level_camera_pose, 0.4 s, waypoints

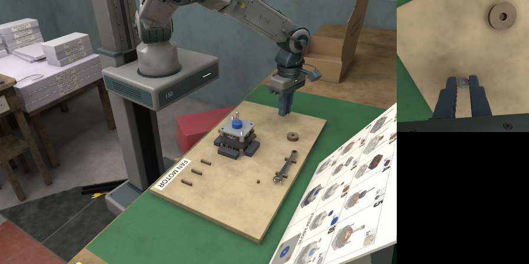R 240 486 831, 0 100 0, -77 0 -64, 15. Camera 545, -3 55 83, 100 5 0
R560621458500600500423500436015

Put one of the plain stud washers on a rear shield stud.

R529608446500600500415500448011
